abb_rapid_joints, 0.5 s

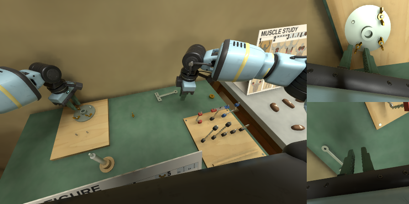R joints 116 41 -95 95 -93 83 -24, 543 -218 101, 0 0 -100, -98 21 0, 17. L joints 109 40 -90 68 85 -80 -79, 618 325 50, -1 0 -100, -95 31 1, 25. Torso joints 367. Base. Head -10 52. Camera 202 -13 530, 61 -11 -79, -17 -98 0
T_ROB_R: MoveAbsJ [116.4,41.2,-94.8,95.0,-92.9,83.1,-23.9], vmax, fine, tool0;
T_ROB_R: g_MoveTo 17.0;
T_ROB_L: MoveAbsJ [108.9,40.2,-90.2,68.3,85.0,-80.3,-79.5], vmax, fine, tool0;
T_ROB_L: g_MoveTo 25.0;
Set_torso [367.3];
Set_base [0.0,0.0,0.0];
Set_head [-9.9,52.0];

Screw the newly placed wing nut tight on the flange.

T_ROB_R: MoveAbsJ [116.3,41.1,-94.8,94.9,-93.0,83.0,-23.9], vmax, fine, tool0;
T_ROB_L: MoveAbsJ [108.3,40.1,-88.8,68.2,84.3,-81.3,-20.7], vmax, fine, tool0;
Set_torso [368.3];
